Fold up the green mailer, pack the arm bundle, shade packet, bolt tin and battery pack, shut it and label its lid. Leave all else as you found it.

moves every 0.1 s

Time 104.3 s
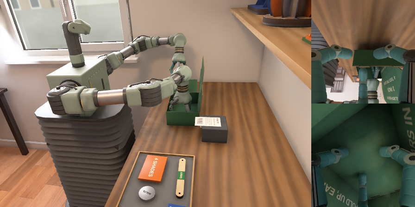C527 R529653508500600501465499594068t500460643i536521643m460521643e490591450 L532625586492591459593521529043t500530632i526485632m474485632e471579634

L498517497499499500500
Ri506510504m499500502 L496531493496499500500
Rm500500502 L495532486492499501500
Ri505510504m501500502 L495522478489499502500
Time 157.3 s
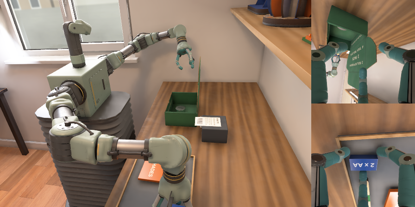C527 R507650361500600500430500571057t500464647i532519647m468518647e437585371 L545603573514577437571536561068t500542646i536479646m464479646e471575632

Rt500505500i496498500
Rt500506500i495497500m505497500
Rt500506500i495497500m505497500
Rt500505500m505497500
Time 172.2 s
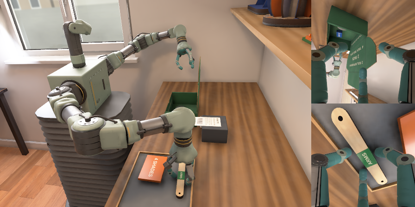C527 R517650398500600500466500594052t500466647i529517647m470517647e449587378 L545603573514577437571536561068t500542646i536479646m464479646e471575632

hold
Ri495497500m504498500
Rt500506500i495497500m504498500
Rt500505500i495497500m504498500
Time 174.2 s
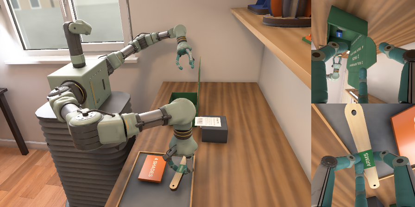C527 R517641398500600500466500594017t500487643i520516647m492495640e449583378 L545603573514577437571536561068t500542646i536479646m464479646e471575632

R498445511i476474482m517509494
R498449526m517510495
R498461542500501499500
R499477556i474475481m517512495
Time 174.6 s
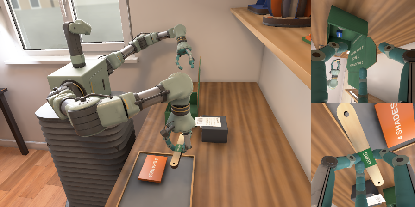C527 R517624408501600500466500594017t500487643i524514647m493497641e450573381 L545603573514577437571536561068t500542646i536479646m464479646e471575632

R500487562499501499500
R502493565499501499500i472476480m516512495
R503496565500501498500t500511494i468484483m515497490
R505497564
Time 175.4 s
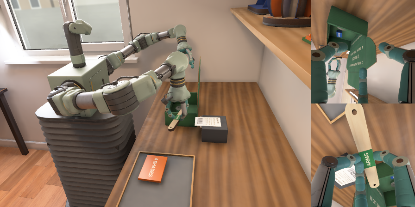C527 R521622455504600498468503595016t500487643i521517647m492496640e470570402 L545603573514577437571536561068t500542646i536479646m464479646e471575632

R513499562500501498500
R514499562i476476483m517501491
R516500562500500498500
R517500562500500498500
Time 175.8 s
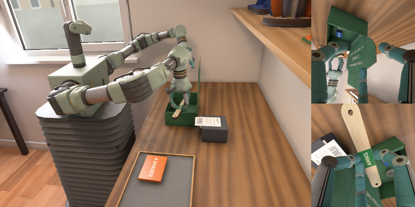C527 R526622479506600498469504595016t500487643i522515647m492496640e480570420 L545603573514577437571536561068t500542646i536479646m464479646e471575632

R519501561500501498500i476476483m517502491
R520502560500501498500
R521505559500501498500
R521511556
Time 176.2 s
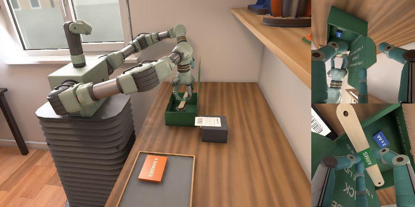C527 R534623501507600497470505595016t500487643i524513647m493496640e486570443 L545603573514577437571536561068t500542646i536479646m464479646e471575632

R521522551
R516534539
R510545523t499512493i474477483m517503492
R504547509
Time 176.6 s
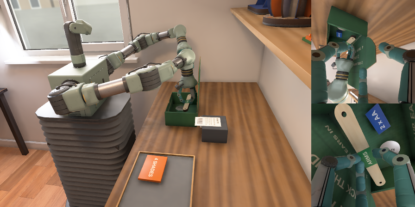C527 R539637514508600497470505595016t500487643i525512647m493496640e488578461 L545603573514577437571536561068t500542646i536479646m464479646e471575632

R500541502501500499500
R498531500
R498522499i467485482m515498491
R498516499
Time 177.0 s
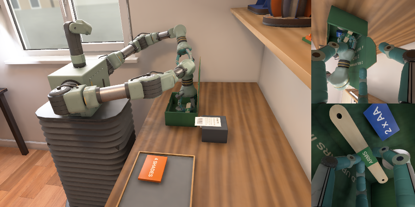C527 R539648515508600498470504595016t500487643i525513648m493497640e489587461 L545603573514577437571536561068t500542646i536479646m464479646e471575632

R499511499
R498507499i471481482
Ri474478483
R498500499
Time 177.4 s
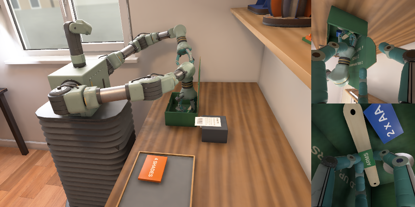C527 R539651515508600498470504595016t500487643i521516647m492495640e490589461 L545603573514577437571536561068t500542646i536479646m464479646e471575632

Ri476477483m516500491
hold
Ri476475483
Rt500506497i486488494m508499496
Rt500501500i499500500m501500500
Rt500499500i501501500m499501500
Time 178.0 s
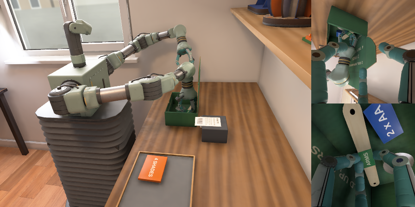C527 R539651515508600498470504595018t500486643i522516647m492495640e490589461 L545603573514577437571536561068t500542646i536479646m464479646e471575632

Rt500498500i502502500m498502500
Rt500497500i503502500m497503500
Rt500491501i508503500m488510503
Rt500481502i514505500m476518505
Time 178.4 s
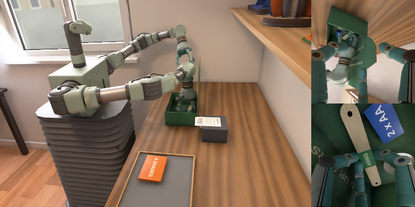C527 R540651515508600498470504595024t500482644i523518646m488498641e490589461 L545603573514577437571536561068t500542646i536479646m464479646e471575632

Rt500482502i516505500m478522505
Rt500489502i515504500m488514503
Ri512503500
R498496499i509502500
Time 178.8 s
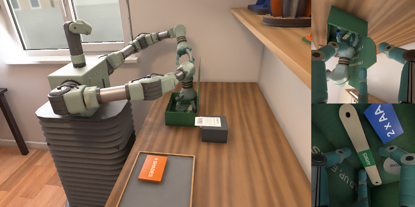C527 R539651515508600498470504595059t500465647i536521646m469517646e490589461 L545603573514577437571536561068t500542646i536479646m464479646e471575632

R498489499
R499478499i503501501
R499469499i494498501
R499461499i490496501
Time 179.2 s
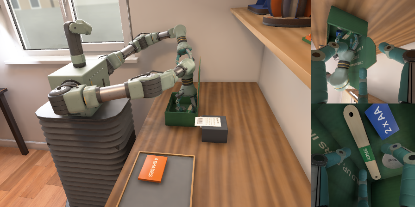C527 R540645515508600498470504595062t500465647i541522647m469517646e489585461 L545603573514577437571536561068t500542646i536479646m464479646e471575632

R498454500i490496500
R498452499
R498456500
R498468499i498499500
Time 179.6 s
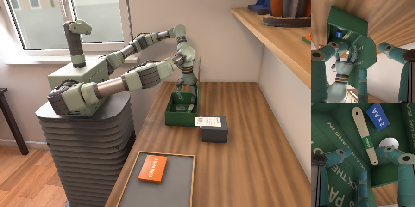C527 R539629515508600498470504595056t500465647i532518647m469517646e488575463 L545603573514577437571536561068t500542646i536479646m464479646e471575632

R498482499
R498493499
R499498499
hold
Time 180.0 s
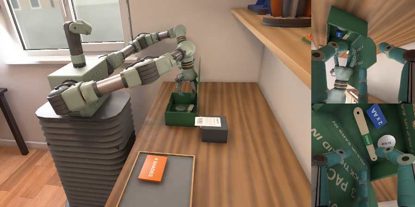C527 R539625515508600498470504595055t500465647i531517647m469517646e487572464 L545603573514577437571536561068t500542646i536479646m464479646e471575632

hold
R488494486500505500500t500492500i507504500m493505501
R476490473501511500500t500483500i515509500m486509501
R466487459501515500500t500476500i521512500m480512500e498495442
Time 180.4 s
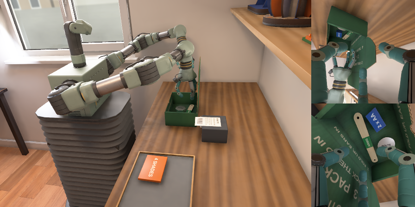C527 R536624511508600498475504597068t500458647i536520647m464521647e487571457 L545603573514577437571537561068t500542646i536479646m464479646e471575632

R460488452501516501500t500474500i524514500m477514500e495498438
R458490449501516502500t500475500i524514500m476514500
R457491448501515502500t500482500i519511499m480511499
R458492447501515502500t500489500i512507499
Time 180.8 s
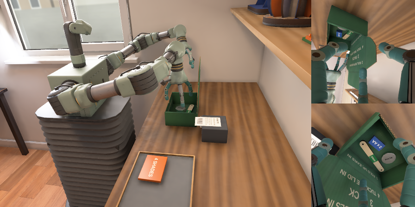C527 R523620493507600498495503600131t500427647i564537647m436537648e484570433 L545603573514577437571536561068t500542646i536479646m464479646e471575632

R459492446501515502500t500492499m495503499
R460493445501516502500
R462493444501516502500
R464494443500516502500t500501500
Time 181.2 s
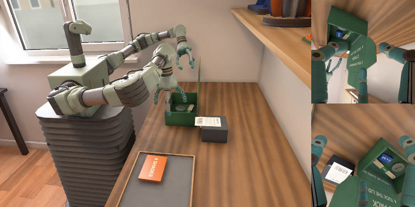C527 R509618473505600498514501599142t500419646i569540646m431540646e476570411 L545603573514577437571536561068t500542646i536479646m464479646e471575632

R466495442500515502500t500501500
R468495441501515501500
R470496440501515501500
R473497439501516501500
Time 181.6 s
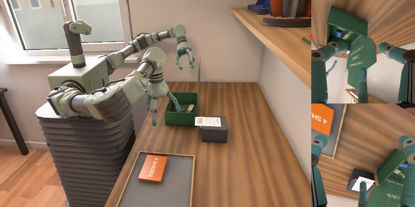C527 R498616452504600498533500594142t500420646i569540646m431540646e462572392 L545603573514577437571536561068t500542646i536479646m464479646e471575632

R475499438501515502500
R477501437501515502500
R479503437500515502500
R481507440500516501500
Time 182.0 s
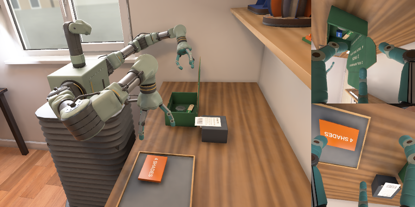C527 R490617429502600499551500586142t500420646i569540646m431540646e445574377 L545603573514577437571536561068t500542646i536479646m464479646e471575632

R484511445500516501500
R488517457501515501500
R492519471500514501500
R495514485500510501500
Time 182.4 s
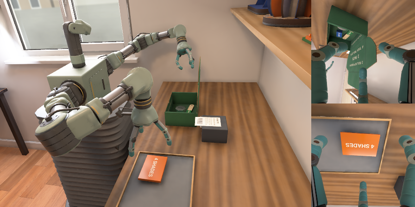C527 R486622412500600500566500575142t500420646i569540646m431540646e432579370 L545603573514577437571536561068t500542646i536479646m464479646e471575632

hold
hold
hold
R499499500
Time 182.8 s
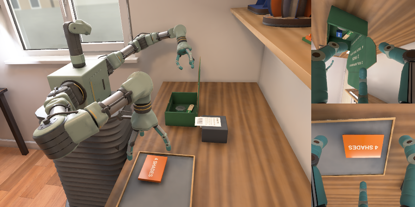C527 R485624411500600500570500572142t500420646i569540646m431540646e431581369 L545603573514577437571536561068t500542646i536479646m464479646e472575632

R499502500
R499515500
R498530500
R498543500
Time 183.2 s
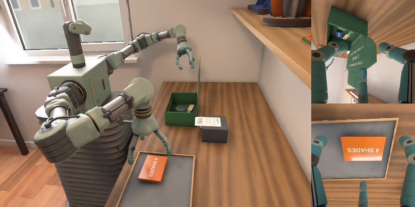C527 R485631411500600500570500572142t500420646i569540646m431540646e431583369 L545603573514577437571536561068t500542646i536479646m464479646e471575632

R498546500
R498541500
R498532500
R499523500
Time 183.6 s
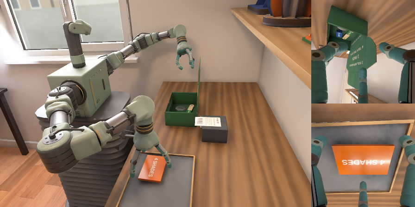C527 R485646411499600500569501572142t500420646i569540646m431540646e430591368 L545603573514577437571536561068t500542646i536479646m464479646e471575632

R499516500
R499509500
hold
hold
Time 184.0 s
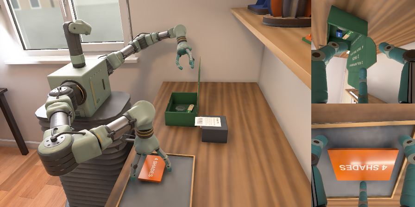C527 R485649411500600500569500572142t500420646i569540646m431540646e430593368 L545603573514577437571536561068t500542646i536479646m464479646e471575632

hold
Rt500505500i496498500m504498500
R499499500i495497500m505497500
Rt500505500
Rt500503500i496498500m504498500
Rt500503500i496498500m504497500
Ri496498500m504497500
Rt500503500i496498500m504498500
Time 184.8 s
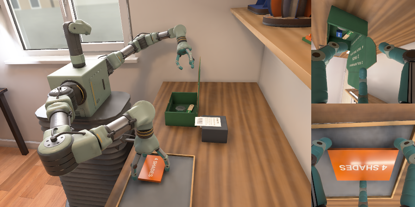C527 R485649411500600500569500572125t500428647i561535647m440535647e430593368 L545603573514577437571536561068t500542646i536479646m464479646e471575632

Rt500503500i496498500m504498500
Rt500503500i496498500m504498500
Rt500503500i496498500m504498500
Rt500503500i496497500m504497500
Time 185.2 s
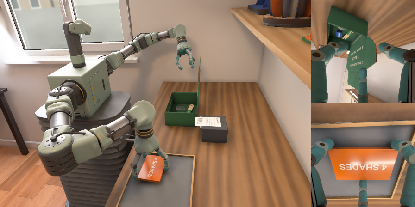C527 R485649411500600500569500572117t500432647i557533647m443533646e430593368 L545603573514577437571536561068t500542646i536479646m464479646e471575632

Rt500504500i500499500m501500500
Rt500504500
Rt500504500i501501500
Rt500501500i499500500m501499500
Rt500503501i493497501m507495501
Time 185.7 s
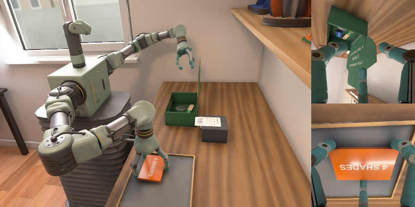C527 R485649411500600500569500572115t500435647i557532647m443534646e430593368 L545603573514577437571536561068t500542646i536479646m464479646e471575632

Rt500507501i486493501m514491501
Rt500512501i483491501m518489501
R499498500i486494501
R499490500i487495500
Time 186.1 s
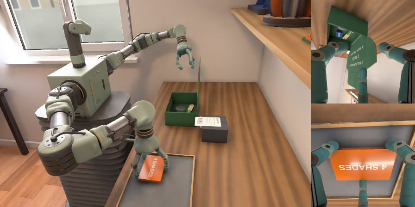C527 R485649411500600500569500572105t500440647i551526648m444532646e430593368 L545603573514577437571536561068t500542646i536479646m464479646e471575632

R499480500t500506500i488498500m518490501
R499467500
R500457502i488499500m517491501
R503448509i488500500
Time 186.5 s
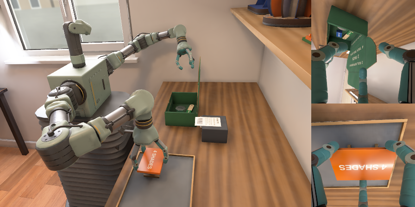C527 R485637411500600500569500572104t500441647i551525647m444532646e430589368 L545603573514577437571536561068t500542646i536479646m464479646e471575632

R507446519
R513457535500499500500e535474518
R519472548e545480524
R523485557
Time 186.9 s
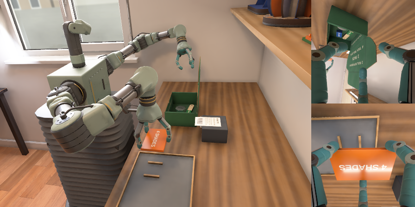C527 R491623425500600500569500572104t500441647i550526648m444532646e441580374 L545603573514577437571536561068t500542646i536479646m464479646e471575632

R524492560i487501500
R524495561
R524497561
R524498561501499499500
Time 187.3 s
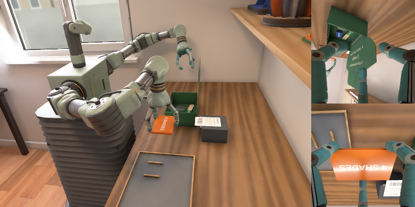C527 R499622447499600499569501572105t500441647i550526648m443533647e460577388 L545603573514577437571536561068t500542646i536479646m464479646e471575632

R524498560m518491501
R524498560
R524499560
R524499560i487501500
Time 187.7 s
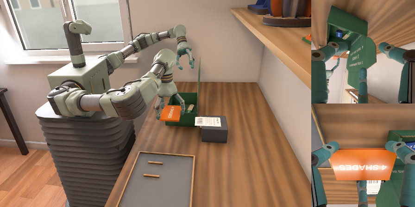C527 R508622470500600500568500573105t500441647i550526648m443533647e475577406 L545603573514577437571536561068t500542646i536479646m464479646e471575632

R524500560500499499500
R524500560
R523500560
R524501559m519492501
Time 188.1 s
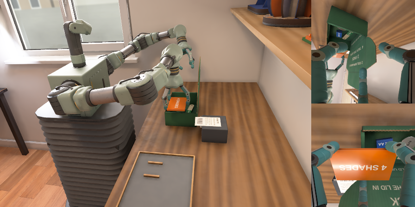C527 R517622492500600499568501574105t500441647i549527648m443533647e484576428 L545603573514577437571536561068t500542646i536479646m464479646e471575632

R524503559
R523509558
R521517554
R516531540
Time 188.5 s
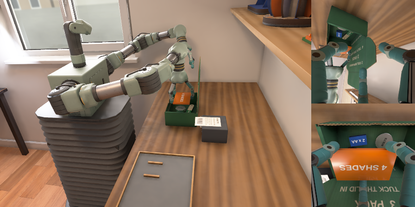C527 R525627513500600499568501574104t500442647i549527648m443533647e488577451 L545603573514577437571536561068t500542646i536479646m464479646e471575632

R509543524t499504501
R504545510
R500538503t499503500
R499527500t499503500
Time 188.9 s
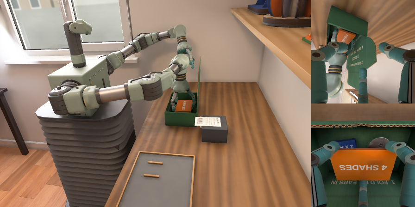C527 R527642518500600500568500574105t500441648i549527648m443533647e490587458 L545603573514577437571536561068t500542646i536479646m464479646e471575632

R498520499t499503500i487501500
R499514499t499503500
R499510499t499503500
R499505499t499503500
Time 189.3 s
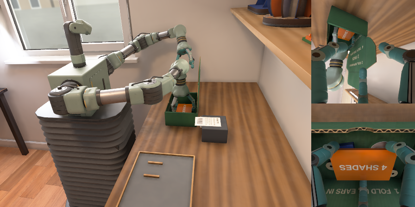C527 R527648518500600500568500574105t500441648i549527648m443533647e490591457 L545603573514577437571536561068t500542646i536479646m464479646e471575632

Rt499503500
R498500499t499503500m519492501
Rt499503500
Rt499503500i488501500
Rt499502500i492499500m515494501
Rt500501500i497500500m505498501
Rt500499500i501500500m499500500
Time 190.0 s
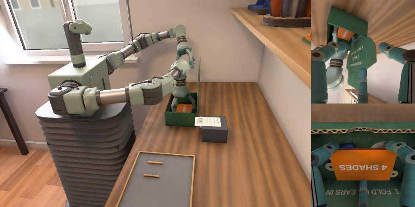C527 R527648518500600500568499574106t500441648i550527647m442534647e490592457 L545603573514577437571536561068t500542646i536479646m464479646e471575632

Rt500498500i502501500m498501500
Rt500496500i503502500m498501500
Rt500495500i504503500m498502500
Rt500487500i515510500m490506500
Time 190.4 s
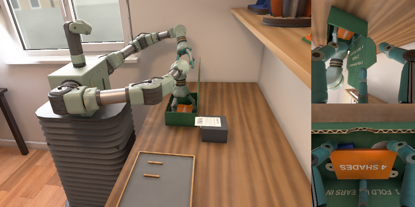C527 R527648518500600500568500574113t500437648i552529647m439536646e490592457 L545603573514577437571536561068t500542646i536479646m464479646e471575632

Rt500488499i518512498m492505500
Rt500490499i516511497m496502500
Ri504503499m503498500
Ri499499500
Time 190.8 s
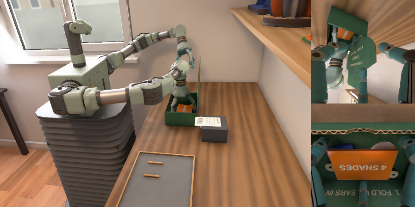C527 R527648518500600500568500574138t500425647i568539646m434538647e490592457 L545603573514577437571536561068t500542646i536479646m464479646e471575632

Ri497498501
R499497499
R499491499
R499483499
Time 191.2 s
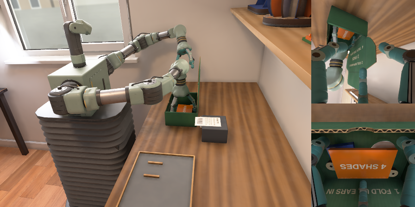C527 R527647518500600500568500574135t500424647i566538647m435538646e490592457 L545603573514577437571536561068t500542646i536479646m464479646e471575632

R499473499
R498466499
R498458499
R498453500
